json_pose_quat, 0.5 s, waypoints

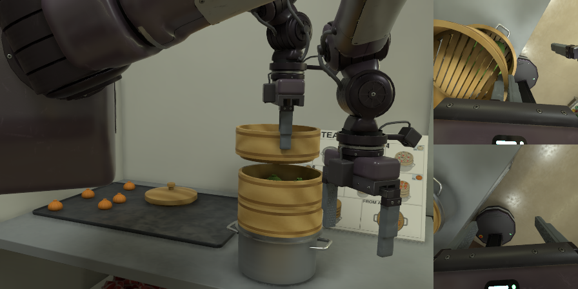R 473 -178 182, 0 0 -100, 0 -100 0, 110. L 472 27 291, 0 0 -100, -40 -92 0, 6. Base. Camera 61 -628 400, 37 92 -15, 93 -38 1
{"right": {"position": [0.473, -0.178, 0.182], "rotation": [0.000, -1.000, 0.000, 0.001], "gripper": 0.110}, "left": {"position": [0.472, 0.027, 0.291], "rotation": [0.002, 0.979, -0.204, -0.002], "gripper": 0.006}, "base": [0.000, 0.000, 0.000]}

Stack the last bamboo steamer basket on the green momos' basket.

{"left": {"position": [0.468, 0.001, 0.287], "rotation": [-0.002, 0.978, -0.208, 0.000], "gripper": 0.000}}
